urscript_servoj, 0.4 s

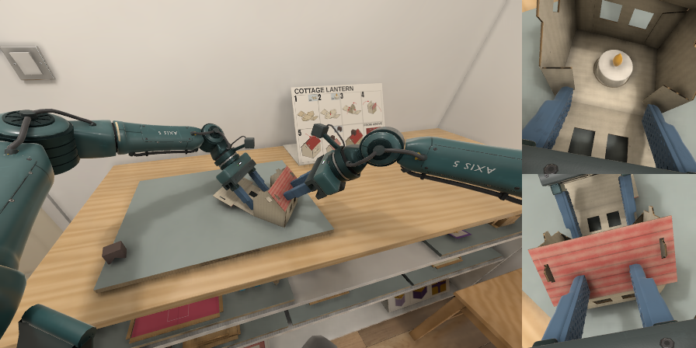R joints 99 31 -96 99 -72 44 -15, 483 42 103, 14 69 -71, 98 -20 0, 40. L joints 103 44 -116 83 -32 62 -84, 501 135 42, -14 -68 -72, -98 19 0, 68. Torso joints 286. Base. Camera 114 23 393, 80 22 -56, 26 -96 0
servoj([1.7304, 0.5407, -1.6815, 1.7363, -1.2515, 0.7599, -0.2658]) # right
rq_move(162) # right
servoj([1.8030, 0.7645, -2.0306, 1.4528, -0.5593, 1.0822, -1.4594]) # left
rq_move(97) # left
set_torso([0.286])
set_base([0.000, 0.000, 0.0000])

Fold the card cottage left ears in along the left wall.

servoj([1.7296, 0.5366, -1.6877, 1.7356, -1.2579, 0.7598, -0.2632]) # right
servoj([1.8006, 0.7544, -2.0266, 1.4606, -0.5586, 1.0688, -1.4492]) # left
set_base([0.000, 0.000, -0.0001])
